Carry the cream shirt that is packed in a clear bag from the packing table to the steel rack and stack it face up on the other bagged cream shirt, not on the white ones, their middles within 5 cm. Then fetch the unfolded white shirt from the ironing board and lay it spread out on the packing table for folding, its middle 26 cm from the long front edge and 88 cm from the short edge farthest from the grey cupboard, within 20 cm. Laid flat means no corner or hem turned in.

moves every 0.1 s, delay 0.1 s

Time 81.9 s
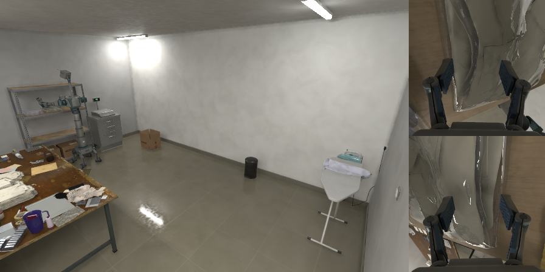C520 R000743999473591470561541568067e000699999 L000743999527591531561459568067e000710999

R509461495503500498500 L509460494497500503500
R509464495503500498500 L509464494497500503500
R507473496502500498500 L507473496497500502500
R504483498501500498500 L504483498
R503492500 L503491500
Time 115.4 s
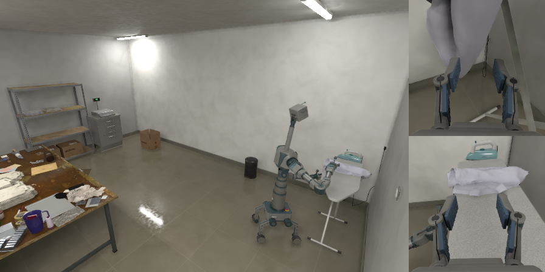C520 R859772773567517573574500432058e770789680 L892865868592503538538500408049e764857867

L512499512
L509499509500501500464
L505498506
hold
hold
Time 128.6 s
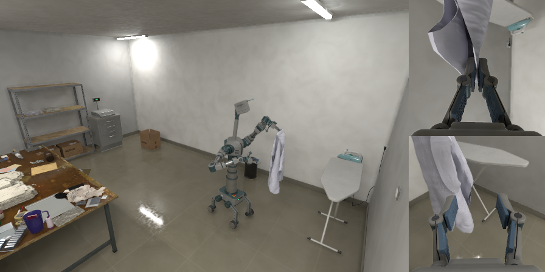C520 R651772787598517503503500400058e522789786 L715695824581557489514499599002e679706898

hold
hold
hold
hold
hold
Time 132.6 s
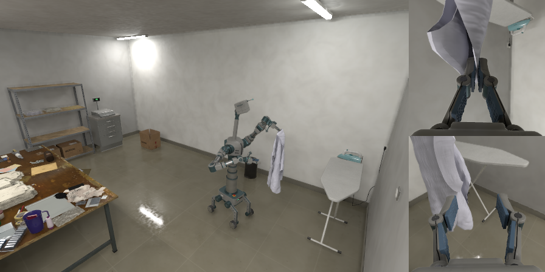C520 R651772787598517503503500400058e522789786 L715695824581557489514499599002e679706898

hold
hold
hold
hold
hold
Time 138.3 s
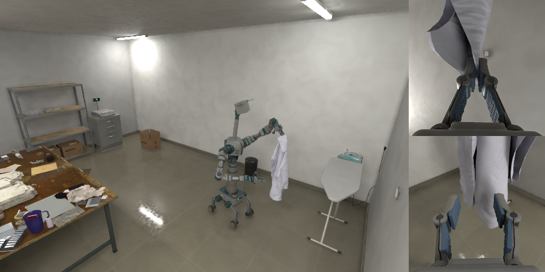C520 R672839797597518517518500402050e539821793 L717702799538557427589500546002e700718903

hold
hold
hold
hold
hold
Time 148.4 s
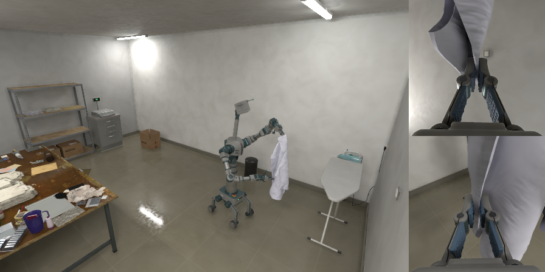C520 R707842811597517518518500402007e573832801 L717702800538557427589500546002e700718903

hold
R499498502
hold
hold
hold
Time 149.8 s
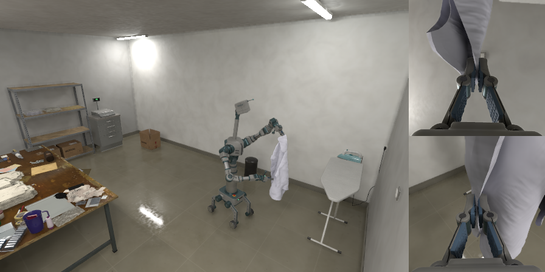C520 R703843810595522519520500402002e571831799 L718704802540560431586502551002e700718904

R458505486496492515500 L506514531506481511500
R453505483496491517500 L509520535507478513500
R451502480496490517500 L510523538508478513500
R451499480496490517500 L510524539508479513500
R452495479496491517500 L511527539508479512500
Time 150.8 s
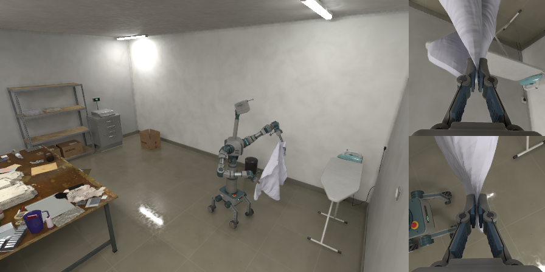C520 R655841788559572536546506412002e544803783 L729733839542589483525507597002e709719919

R462477483497492515500 L506542533506482511500e510508515
R464474483497492515500 L504543530506482511500e510509513
R466473485497492515500 L502544528506482511500e509508511
R468472487497492515500 L499544527506482511500e510512509
R470472490496492515500 L496546525506482511500e512517507
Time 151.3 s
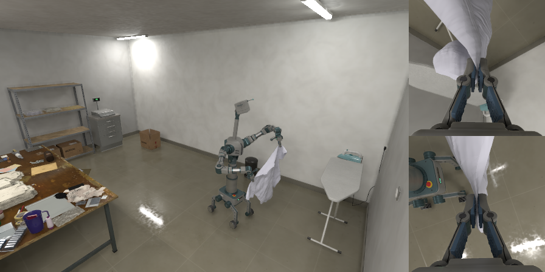C520 R635828779533586538556515418002e539791780 L731757855525597505490498599002e713722930

R472472491496492515500 L495547523506482511500e513519505
R474471493497492515500 L492547521507481511500e513519503
R475471495497492516500 L489547520507481511500e513521502
R476472497496491517500 L486547518506480512500e512522502
R477474499496491517500e515477496 L485546516506480512500e511522501
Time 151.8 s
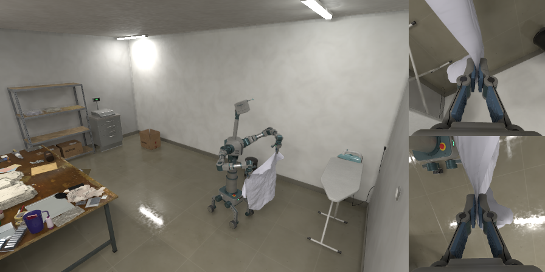C520 R620814775503594535561526425002e542782778 L726784866501598522458480589002e720732935

R480477500496492516500e512472497 L485541514506481511500e511523500
R483480501497493514500e511472498 L486535512505483509500e510523500
R488485502498495510500e508477499 L489524508504488507500e507517499
R492490501499497506500e505482500 L493514505502493505500e504510498
R496494501 L497505502501496502500
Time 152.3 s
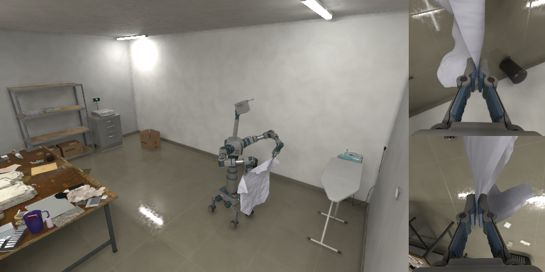C520 R612804775476593528562537431002e547769777 L719803872476593528439463570002e725743937

hold
hold
hold
hold
hold
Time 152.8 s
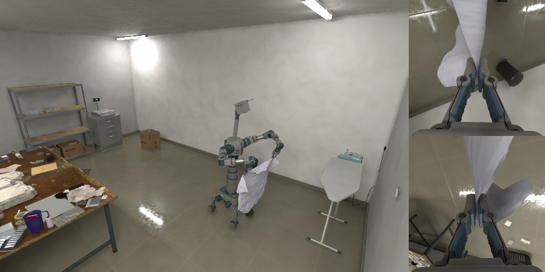C520 R611804775475593528562538431002e547766777 L719804872475593528438462569002e726744937

hold
hold
hold
hold
hold
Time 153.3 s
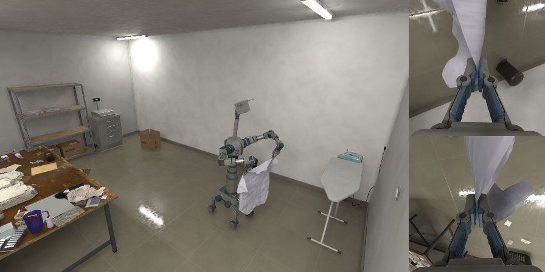C520 R611804775475593528562538431002e547766777 L719804872475593528438462569002e726743937

R498499500 L500499502
R497499500e502494500
R497499500e502493500 L501499503
R497498500e502493500
R497499500e501494500 L501498503
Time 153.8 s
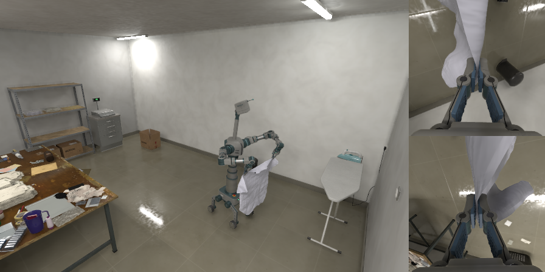C520 R611804775475593528562538431002e546765777 L719804873475593528438462569002e726744937

R497498499
R497499500499500501500
hold
hold
hold
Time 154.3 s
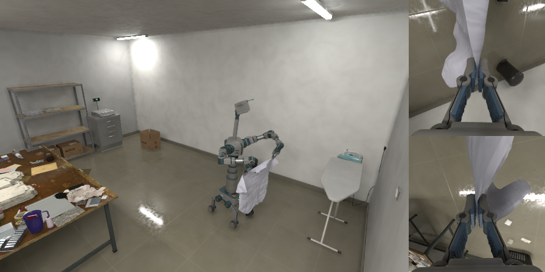C520 R610804774475593528562537431002e545763778 L719804873475593528438462569002e726744938

hold
hold
hold
hold
hold
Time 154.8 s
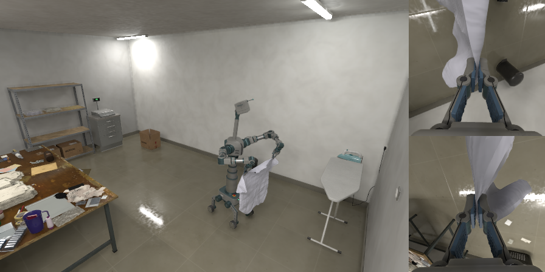C520 R610804774475593528562537431002e545763778 L719804873475593528438462569002e726744938

hold
hold
B498499499
B494496495
B487490490
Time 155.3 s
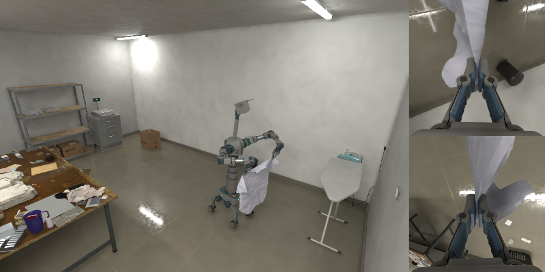C520 R610804775475593528562537431002e545763778 L719804873475593528438462569002e726744937

B479484485
B472479480
B465475476
B459472471
B454469467
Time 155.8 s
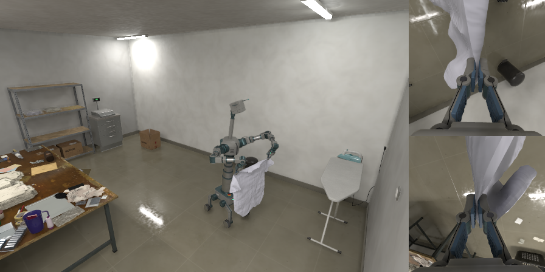C520 R583804778477593529557537427002e522763785 L699804868477593530443462573002e712744932

B450466464
B446464462
B444462460
B442461459
B442461459
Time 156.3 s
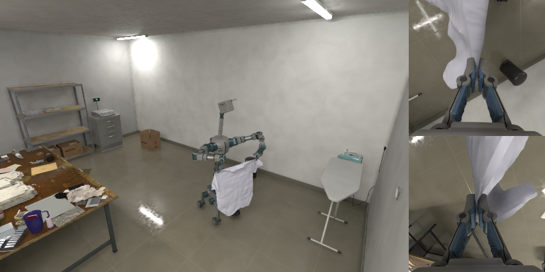C520 R531804791481593532546537419002e474763805 L659804863481593533454462581002e683744925

B443462459
L502499502499500500500 B445463460
L503499502 B447464462
B451467465
B456470469
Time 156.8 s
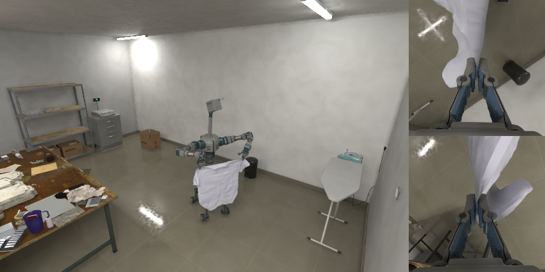C520 R479804811487593535533537413002e424763835 L616804865487593535467463587002e649744923

B462473473
B468477477
B475482481
B482487486
B490493492
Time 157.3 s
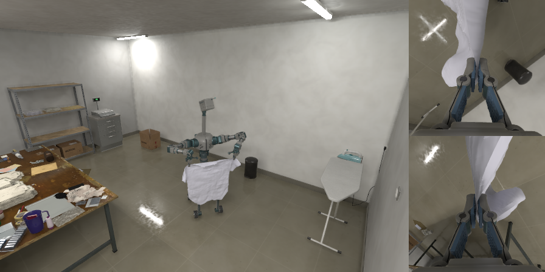C520 R449804828490593536525537411002e395763858 L591804868490593536475463589002e627744924

B496497497
B497495497
B494487493
B490478488
L493495502 B487470483
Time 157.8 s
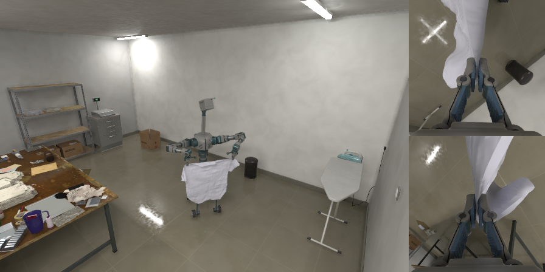C520 R444804831489593536523538410002e388763863 L587805868489593536477462590002e622744923

B483463479
R491501499500500499500 B479457475
B476452472
B474448469
B471445466
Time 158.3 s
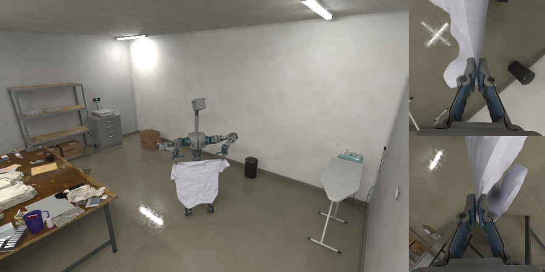C520 R406804841494593537515537408002e357763878 L551804865494593537485463592002e595744916

B469442464
B468439463
B468438463
B468438463
B469439463
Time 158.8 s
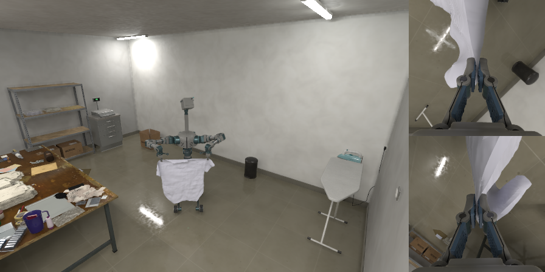C520 R356804863499593537503537407002e313763905 L503804867499593537498463593002e554744912

B471441464
B472444466
B474448469
B476454472
B480460476
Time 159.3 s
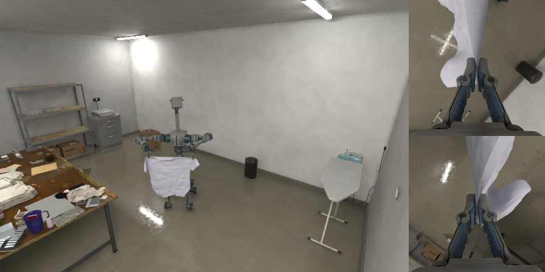C520 R311805890504593537491537408002e274763937 L458804875504593537509463592002e514744913

B483466480
B487473484
B491480488
B495488493
B498495497
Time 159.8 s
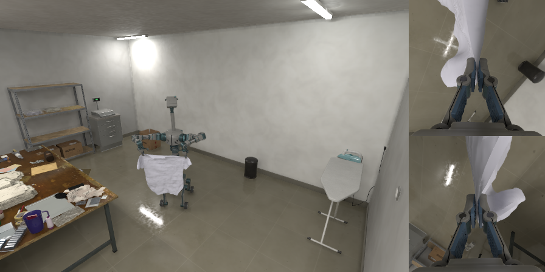C520 R291804905506593537485537408002e255763956 L436804881506593537515463592002e493744916

B500494497
B501486494
B502476490
B502467487
B502458483
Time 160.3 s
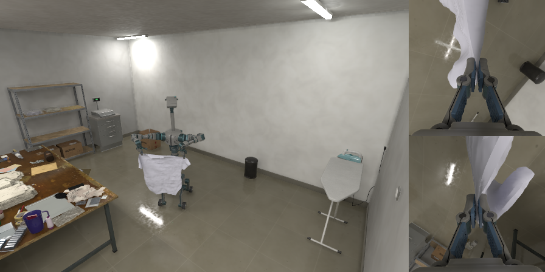C520 R284803908506593537483537409002e247763961 L429805880505593537518463591002e484744915

B502451480
B503446477
B503441475
B503437473
B502434472
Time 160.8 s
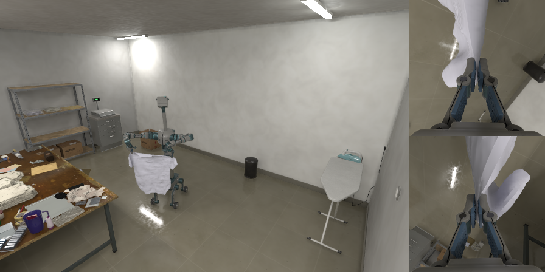C520 R245804922510593536475537411002e217763977 L387804882510593536525463589002e449743911

B502432470
B503431470
B503431470
B503433471
B503436473
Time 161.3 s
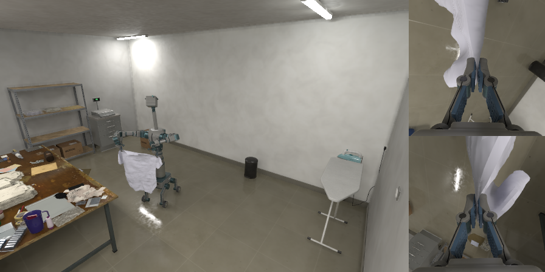C520 R201804944514593534465537414002e179763999 L337804888514593535535463586002e403744911

B503440474
B502445476
B502451479
B502458482
B502466485
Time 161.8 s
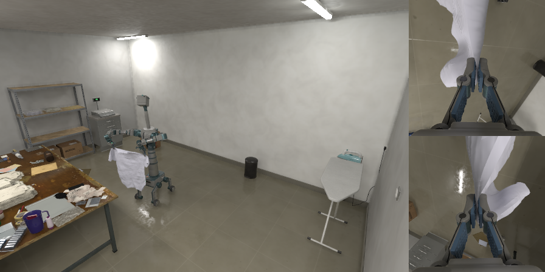C520 R166805966517593533458537417002e149763999 L297804898517593533543463582002e364744914

B501475489
B501484493
B501492497
B502495498
B506491497
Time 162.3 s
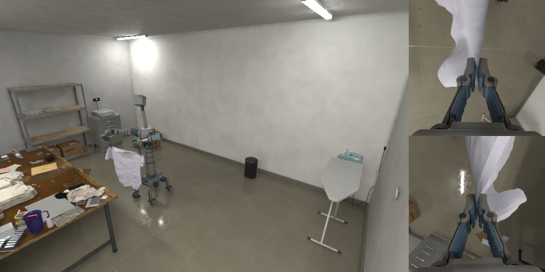C520 R155804973518593532455537419002e138763999 L284804902518593533545463581002e349744917

B511483496
B517474494
B521466492
B525460490
B529455488
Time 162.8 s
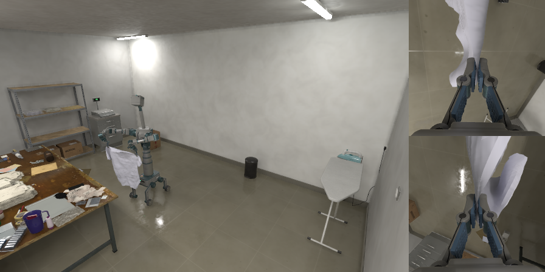C520 R141804974518593532453537420002e126763999 L268805900518593533547463580002e333744914

B533451486
B535448486
B536445485
B537443484
B537443484
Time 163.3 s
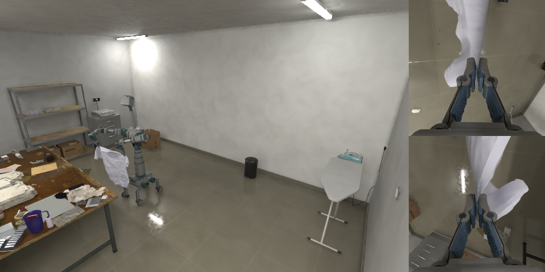C520 R103804980520593531449537422002e094763999 L226804899520593531551463577002e294744910

B537443485
B536444485
B534447485
B531451486
B528456488
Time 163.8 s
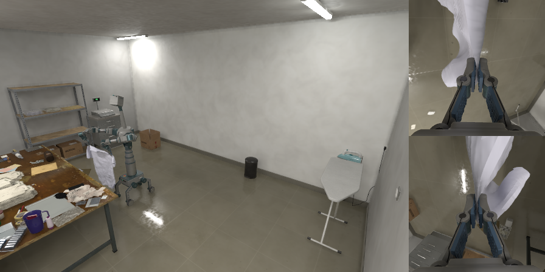C520 R064805989522593530445537425002e059763999 L183804901522593530555463574002e252744907

B525462490
B521469492
B516476493
B511483495
B506491497
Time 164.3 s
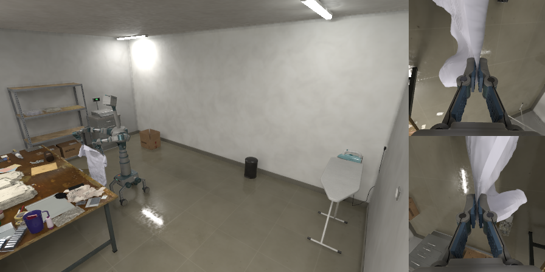C520 R042805995524593529442537427002e037763999 L157804903523593529558463572002e225744907

hold
hold
hold
hold
hold
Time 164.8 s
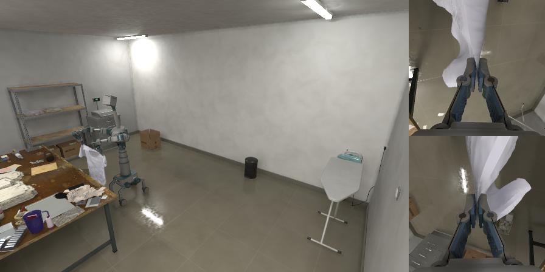C520 R042804995523593529442537427002e034763999 L157804903523593529558463572002e222744907

hold
hold
hold
hold
hold
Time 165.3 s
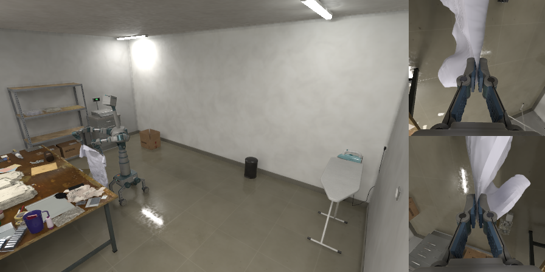C520 R041804996523593529442537427002e034763999 L156804903523593529558463572002e221744907

R501498501500500500500 L501498501
hold
hold
hold
hold
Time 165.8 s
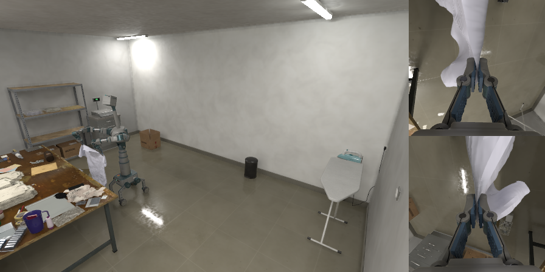C520 R041804995524593529442537427002e034763999 L156804903523593529558463572002e221744907

hold
hold
hold
hold
hold
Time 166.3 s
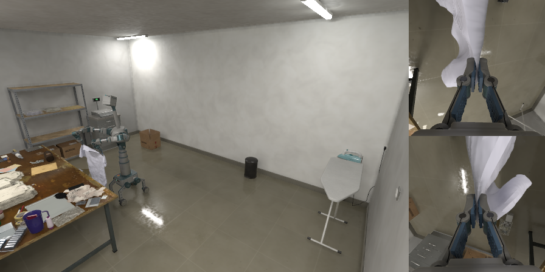C520 R041804995524593529442537427002e034763999 L156804903523593529558463572002e221744907

hold
hold
hold
hold
hold
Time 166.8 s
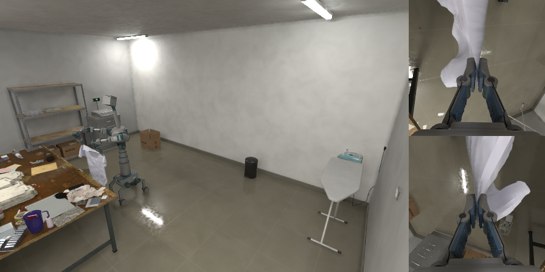C520 R041804995524593529442537427002e034763999 L156804903523593529558463572002e221744907

hold
hold
hold
hold
hold
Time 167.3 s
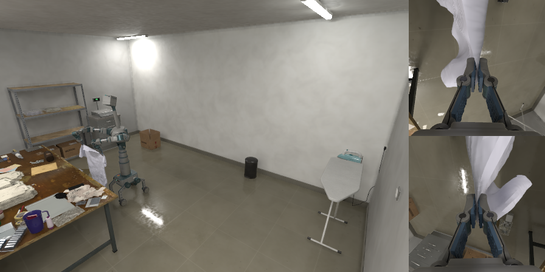C520 R041804995524593529442537427002e034763999 L156804903523593529558463572002e221744907

hold
hold
hold
hold
hold
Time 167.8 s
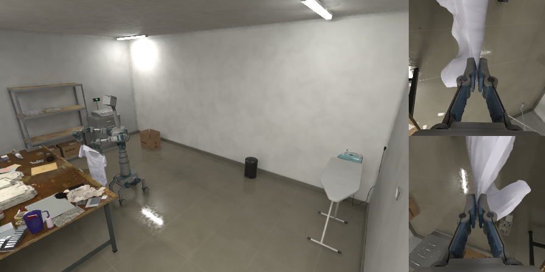C520 R041804995524593529442537427002e034763999 L156804903523593529558463572002e221744907

hold
hold
hold
hold
hold
B502500500
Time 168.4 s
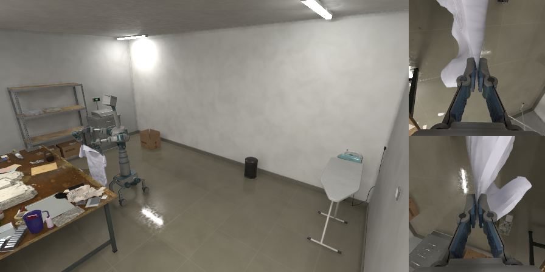C520 R041804995524593529442537427002e034763999 L156804903523593529558463572002e221744907

B508500500
B516501500
R499500499 B525502501
B533503501
B540503501
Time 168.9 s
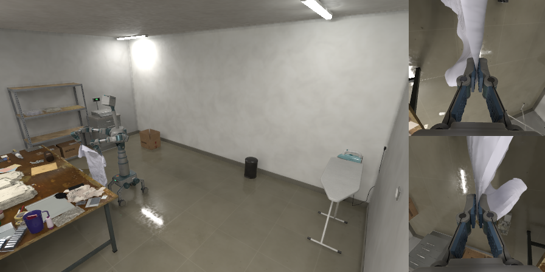C520 R038804991523593528442537427002e030763999 L152804899523593529558463572002e217744902

B547503501
B553504501
L501499499 B558505501
B562505501
B566505501
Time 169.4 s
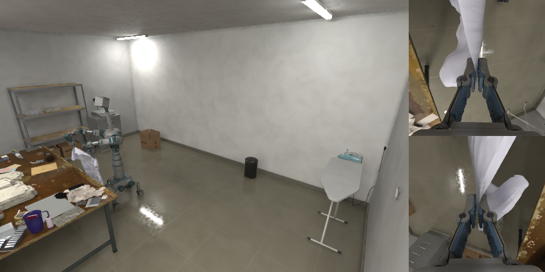C520 R023804968523593529443537427002e015763999 L138804877523593529558463573002e203744881

B568505502
B570505502
B571505502
B571506501
B569506501
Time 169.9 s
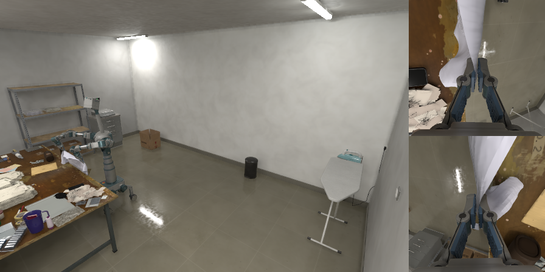C520 R002804936523593529443537427002e000763999 L117804846523593529557463573002e182744850

B567505501
B564505502
B559505502
B554504501
B549503501
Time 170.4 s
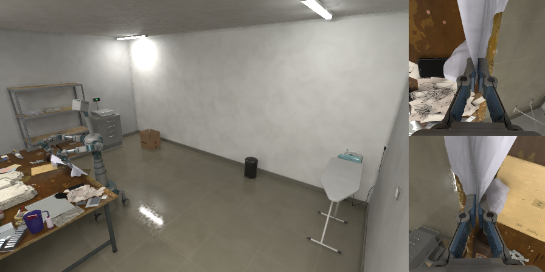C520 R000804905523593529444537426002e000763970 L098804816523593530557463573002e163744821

B543503501
B535503501
B528502500
B520501500
B512501500
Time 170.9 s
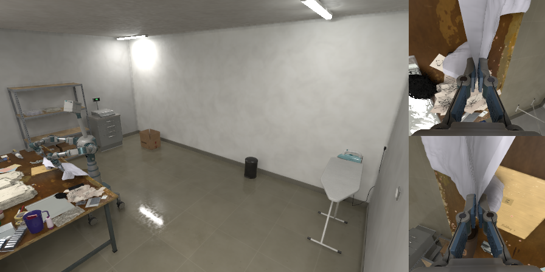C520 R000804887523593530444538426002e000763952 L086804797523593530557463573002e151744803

hold
hold
hold
hold
hold
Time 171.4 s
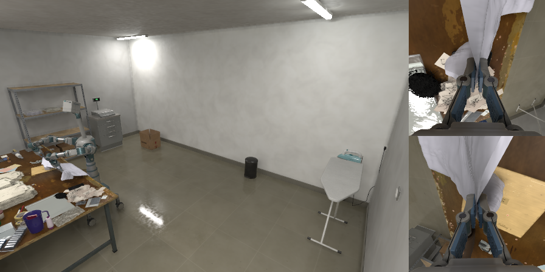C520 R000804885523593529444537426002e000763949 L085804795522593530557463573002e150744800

hold
hold
R501498501 L501498501
R501498501500500500500
hold
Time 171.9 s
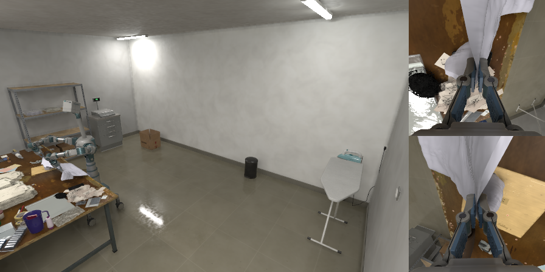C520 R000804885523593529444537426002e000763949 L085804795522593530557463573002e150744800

R500499501
hold
hold
hold
hold
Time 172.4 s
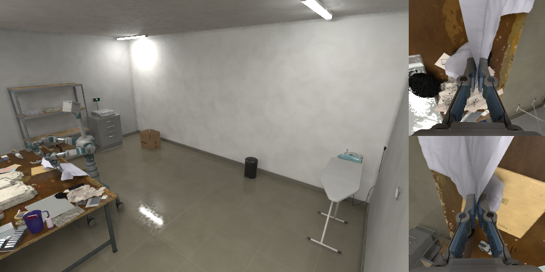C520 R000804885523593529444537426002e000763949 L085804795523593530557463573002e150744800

hold
hold
hold
hold
hold
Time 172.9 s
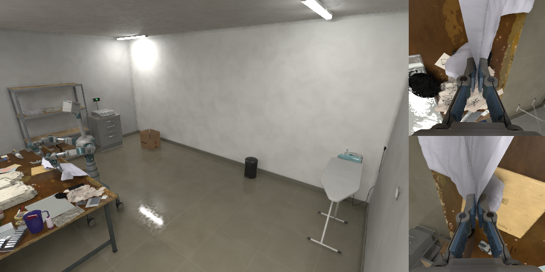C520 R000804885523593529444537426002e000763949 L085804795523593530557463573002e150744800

hold
hold
hold
hold
hold
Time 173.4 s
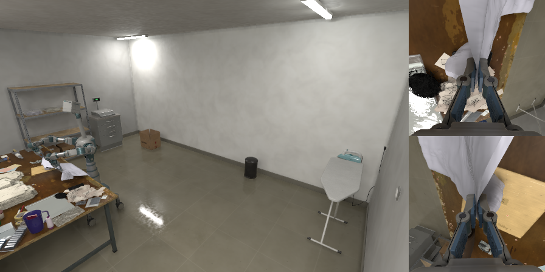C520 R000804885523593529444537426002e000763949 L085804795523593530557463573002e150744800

hold
hold
hold
hold
hold
